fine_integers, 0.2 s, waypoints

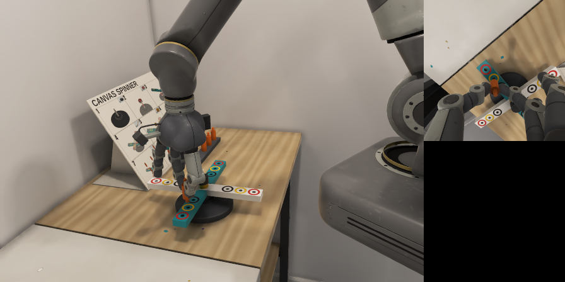R 428 256 124, 5 0 -100, 99 -15 5, 13, tips 0 -18 175, 30 94 177, 0 18 178, -30 94 176. Base. Camera -157 606 508, 74 -55 -39, -61 -79 -6
42768,25573,12390,23557,20270,574,1282,0,-1842,17545,3034,9422,17669,0,1770,17764,-3034,9389,17598,0,0,0

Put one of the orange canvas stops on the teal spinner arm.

42832,25654,11680,23406,20149,533,0,0,-546,17010,3034,9415,17675,0,-426,16868,-3034,9399,17590,1,1,-1
